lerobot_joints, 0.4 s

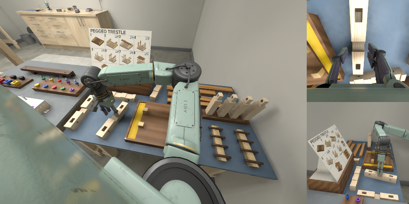R joints -12 103 -89 112 -78 87 -66, 391 426 86, 0 0 -100, -16 99 0, 56. Torso joints 607. Base. Head 31 49. Camera 223 41 574, 56 34 -75, 52 -85 0
{"j1.pos": -12.0, "j2.pos": 102.8, "j3.pos": -88.7, "j4.pos": 111.8, "j5.pos": -77.5, "j6.pos": 86.6, "j7.pos": -65.7, "grip.pos": 47, "t1.pos": 607.5, "forward.pos": 0.0, "left.pos": 0.0, "turn_left.pos": 0.0, "pan.pos": 31.4, "tilt.pos": 48.7}

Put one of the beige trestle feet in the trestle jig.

{"j1.pos": -12.4, "j2.pos": 100.9, "j3.pos": -91.4, "j4.pos": 112.4, "j5.pos": -80.3, "j6.pos": 84.6, "j7.pos": -65.1, "grip.pos": 47, "t1.pos": 607.4, "forward.pos": -0.1, "left.pos": 0.1, "turn_left.pos": 0.0, "pan.pos": 31.3, "tilt.pos": 48.7}
